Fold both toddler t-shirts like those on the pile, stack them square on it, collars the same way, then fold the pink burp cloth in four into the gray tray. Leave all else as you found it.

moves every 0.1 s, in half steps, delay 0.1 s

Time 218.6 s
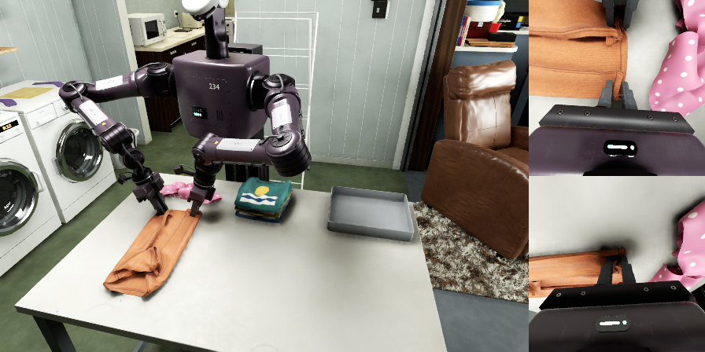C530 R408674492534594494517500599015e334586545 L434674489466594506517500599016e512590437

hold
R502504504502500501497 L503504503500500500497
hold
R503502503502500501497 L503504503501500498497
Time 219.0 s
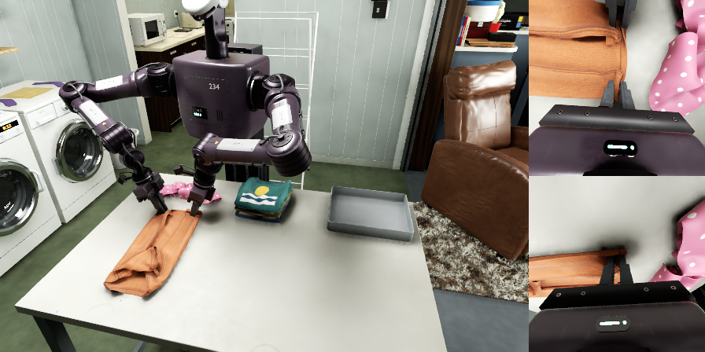C530 R408674492533594494517501599009e334586545 L434674489465594505517500599010e512590437

hold
R500504503501500498497 L503502503501500498497
hold
L503504503
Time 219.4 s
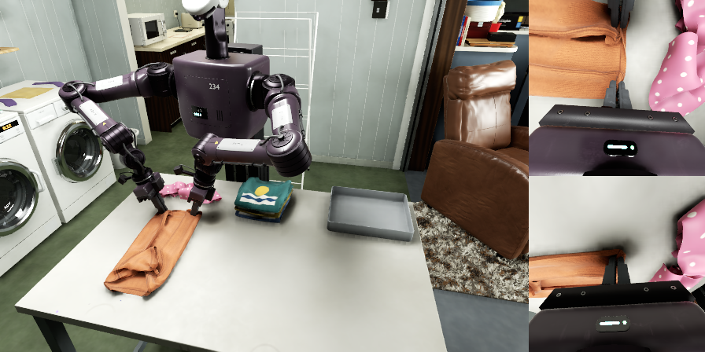C530 R408674492534594494517500599003e334586545 L434674489466594506516500599004e512590437

hold
hold
R502496501502500501505 L503496500500500500505
R500490497 L503490497
R501482493 L501482493
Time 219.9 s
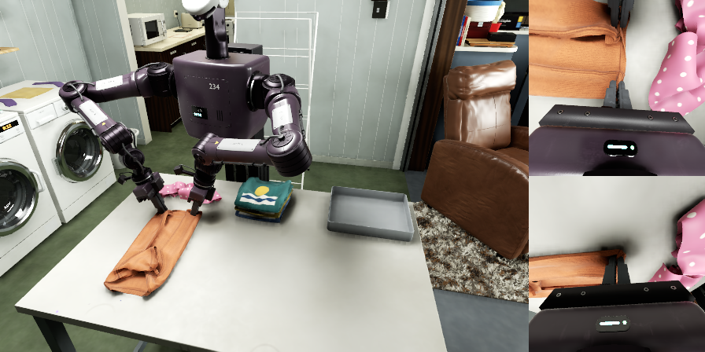C530 R408673492534594495517500599003e334586544 L435673489466594506516500599004e512589437

R499476492 L499478492
R501474490 L499474489500502500500
R501472487 L499470486
R499468486 L497468485
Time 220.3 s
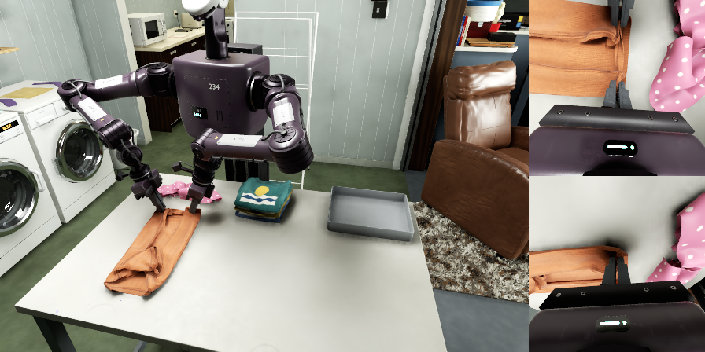C530 R408668489534594495517500599003e334583543 L434668487466594506517500598004e514585436

R497466482 L497468482501500498500
R497466479503502500500 L497466479
R497464476 L497464476
R497462473 L498462472
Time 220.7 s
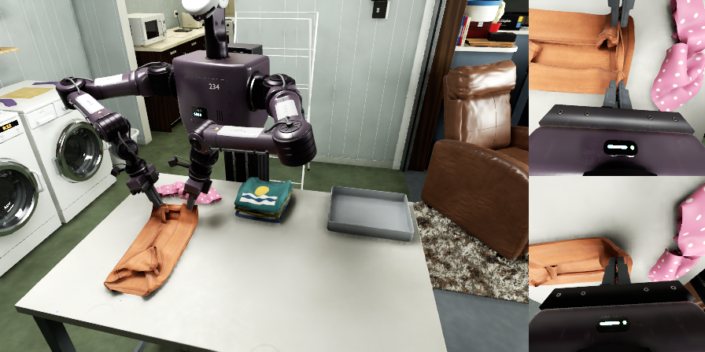C530 R407661485534594495518499598003e334580541 L433661482467594507517499598004e516580436

R496462470 L496462468502502501500
R495464466 L495462464e518470500
R496464462e506482471 L495464464
R494464461e508480470 L493466459
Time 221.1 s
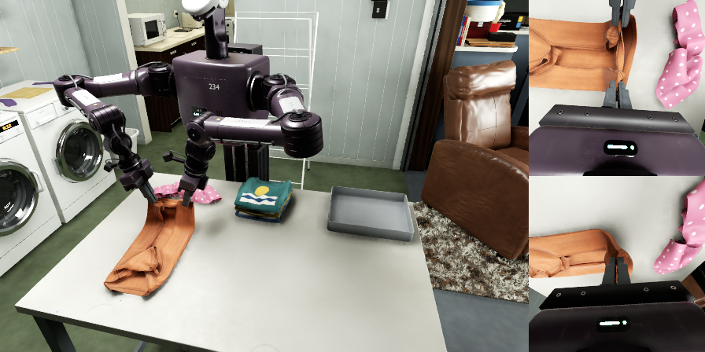C530 R406653478534594496518498598003e335577536 L432653474466594508518498598004e520574436

R494468461501502498500e508480472 L493470459501500498500
R497482476e507490482 L498482475
L501492493500500500500
hold
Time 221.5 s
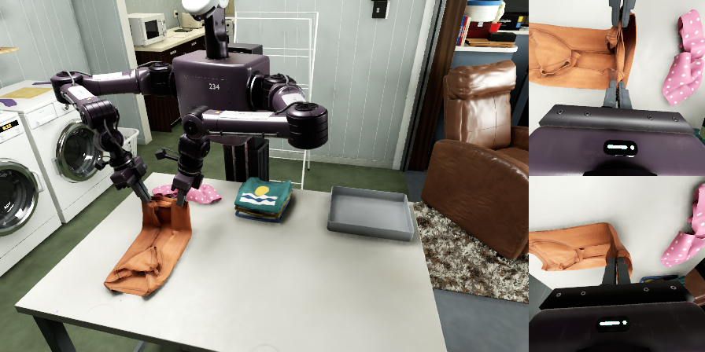C530 R404648471535594496518497598003e336574533 L431648467467594509518497598004e522572437

hold
hold
hold
L500502500
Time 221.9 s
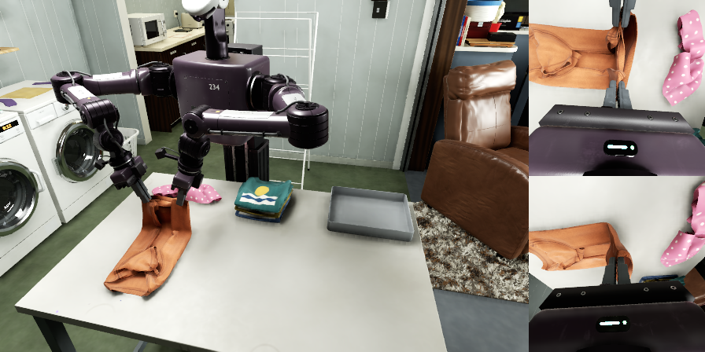C530 R404648471535594496518498598003e336574533 L431647467467594508518498598004e522572437

R502502501
hold
hold
hold
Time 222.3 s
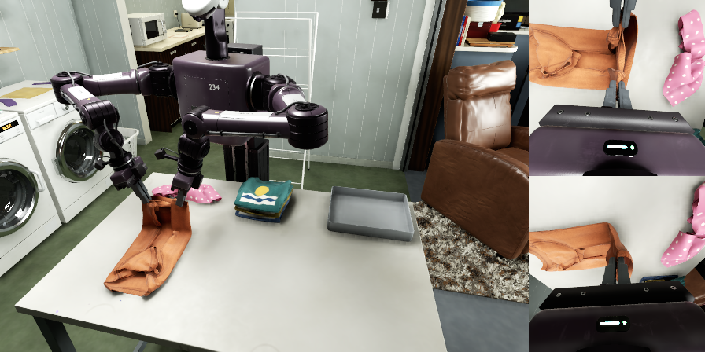C530 R404648471535594496518498598003e336575533 L431648467467594508518498598004e522572437

hold
R497484479e507484480 L499486480
R493470457500500503500 L495472456
R492472448 L492472445503500500500
R493480447500502500500e523472462 L492480445
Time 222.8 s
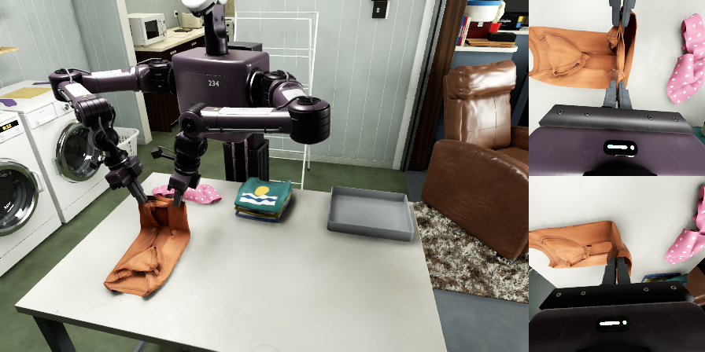C530 R403643462534594496519497598003e339571527 L429643458467594510518496598004e524569437

R492482445e521472463 L490484441500502500500
R491488447500500500500e525482458 L490488444
R491494447 L490494444
R491500447500502500500 L490500444500500500500
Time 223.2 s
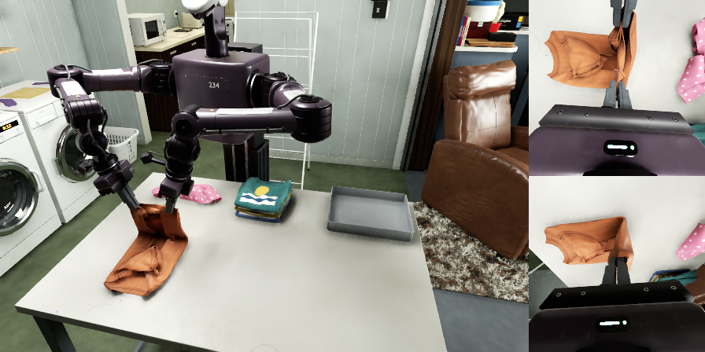C530 R401641451534594497519497598003e344566519 L427641446467594510519497598004e523568437

R491504447 L492504445
R492508448502502501500 L491508447503500500500
R492512451 L491514447
R491518452 L494518449500502500500e479498497
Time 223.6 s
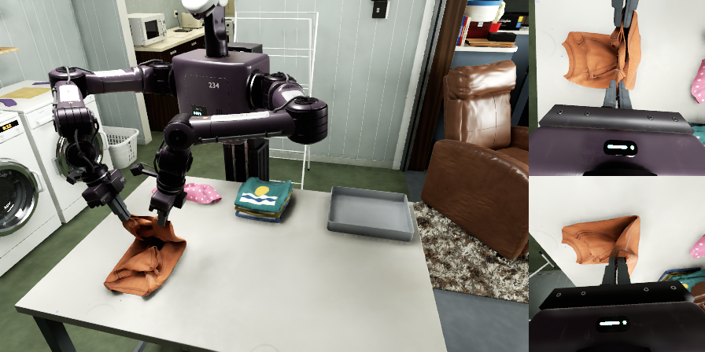C530 R399643439534594497520496598003e350566510 L425643434467594512520495598004e521569436

R491522455 L492522454
R493524457500502500500 L491522455
R493526459 L493526459500500500500
R495528464500500500500 L494528461
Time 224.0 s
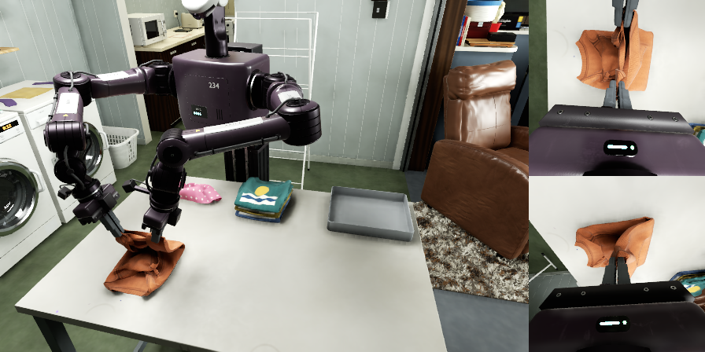C530 R397649429534594498521495598003e357569502 L423649423468594512521495598004e516570436

R495532469500500500500 L495530464500500500500
R495532472 L495532469
R494530474500502500500 L497532473500500500500
R496530478 L495530475
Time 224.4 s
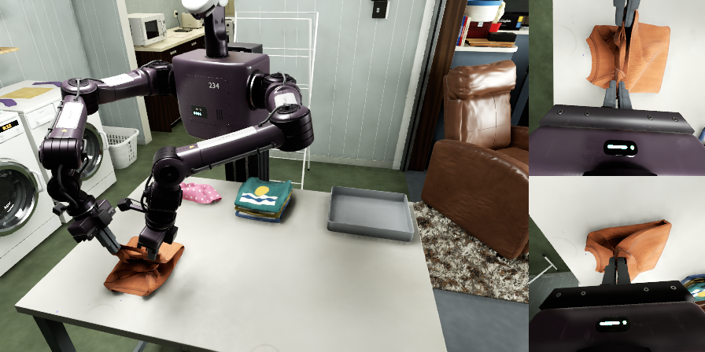C530 R396657421534594498521494598003e365572496 L422657415468594512521494598004e512573435

R496530480 L497530479
R497530485 L496530483501502498500
R498528487502500501500 L497526485
R499524489 L498524487
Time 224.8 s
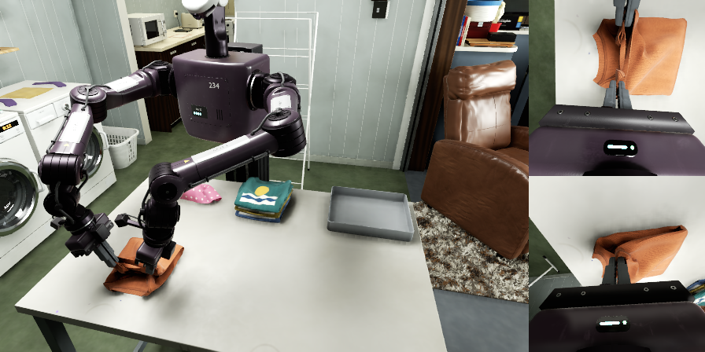C530 R395663417534594499521494598003e373576491 L421663411468594514522493597004e507576435

R499522492500502500500 L499522489
R498520496500502500500 L498520493
R498518499 L498516496
R500514500 L500514497
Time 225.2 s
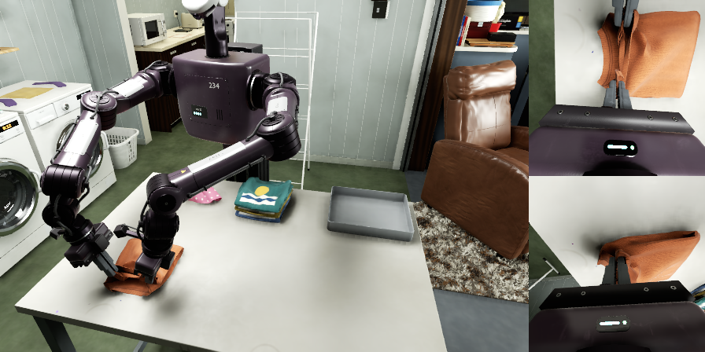C530 R395668414534594499522493597003e379580489 L421668409468594514522493597004e505578435

hold
hold
hold
L499498502
hold
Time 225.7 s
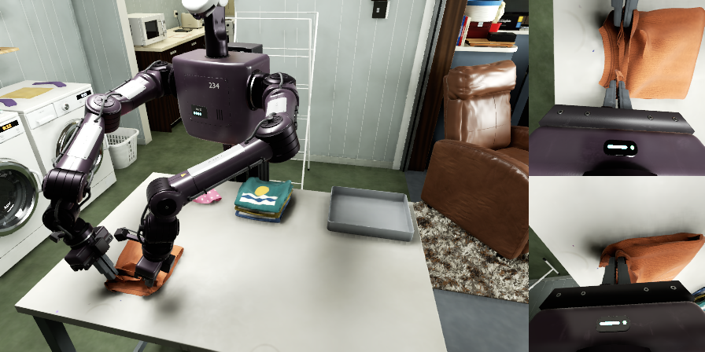C530 R395669414534594499522493597003e381581488 L421669408468594513522493597004e504579436

R499498510
R499498513
hold
hold
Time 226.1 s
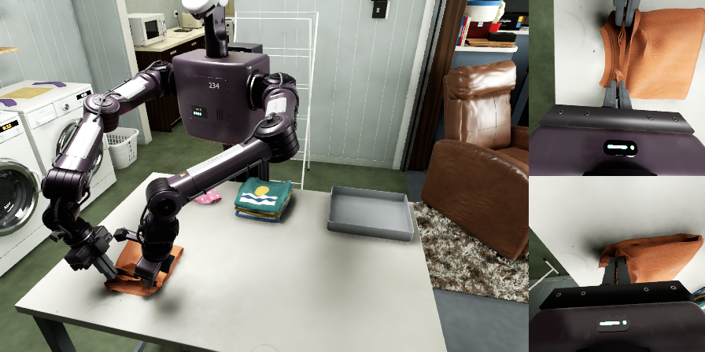C530 R394669414534594499522493597003e379580489 L420669408468594514522493597004e504579436

hold
R502498507
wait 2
R499498507500500500511 L502498501500500500510
R499498504496500502500 L501498498496500502500
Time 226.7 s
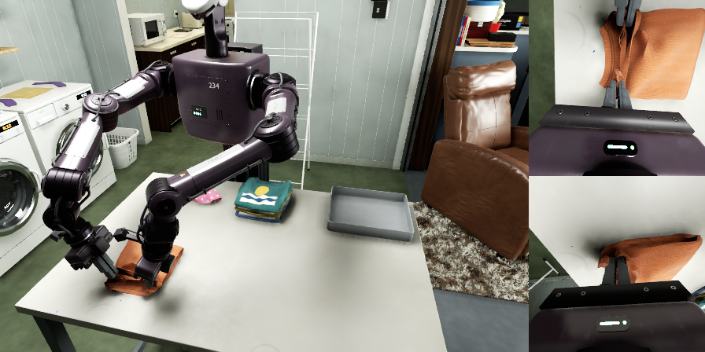C530 R394669414534594499522493597003e379580489 L420669408468594514522493597004e504579436

R500498497490500502521 L500496494490500502520
R498496496487500502500 L497496492487500502500
R497494495487500502527 L495494490489500504509
R497492492487500502500 L498494490489500504500
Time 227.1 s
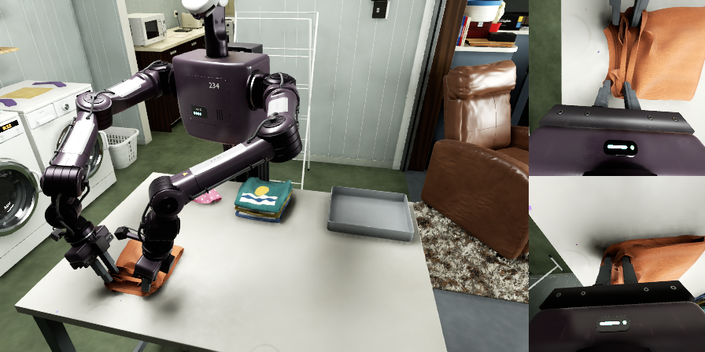C530 R394668412532594490522503598032e372580492 L420668405466594505522502598032e506579435

R498492490487500502500 L498492487487500502500
R499488486487500502500 L496488483487500502500
R496482480487500502500 L496482480487500502500e496490499
R497474482487500502500 L497476482487500502500e497486497
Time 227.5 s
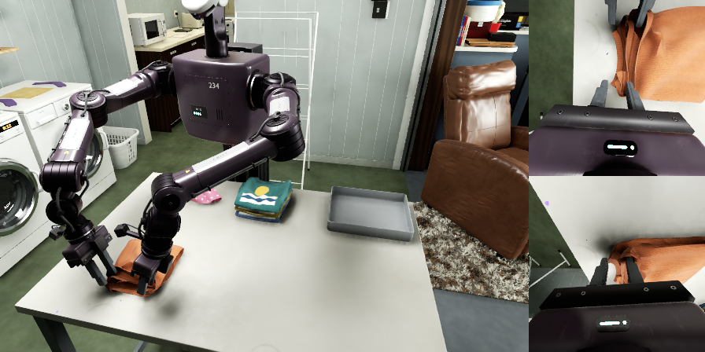C530 R393665408530593481521512597032e368579494 L419666401464593496522512597032e508577435

R495470488489500504500 L497470485489500504500e503486500
R497462495489500504500 L498462493489500504500e508484497
R502460501489500501500 L500460500487500502500
R500472503 L500472503
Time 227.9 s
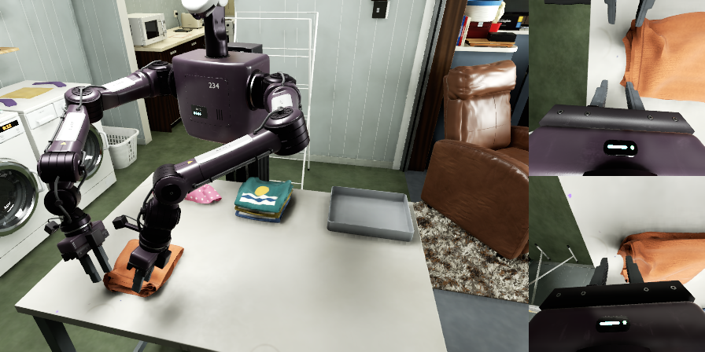C530 R392658406529592474521521596032e363576497 L419658399462592488521521595032e511573435

R500490503497500500500
hold
R500500503
L500498503
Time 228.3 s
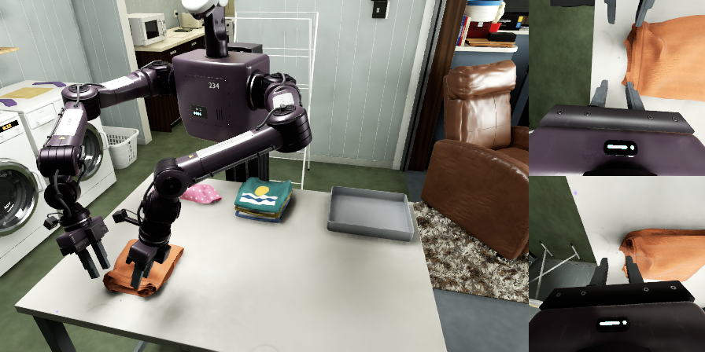C530 R392657406529592473521521595032e362576498 L419658399462592489521521595032e511573435

hold
L500496506
R502498501 L500494506
hold
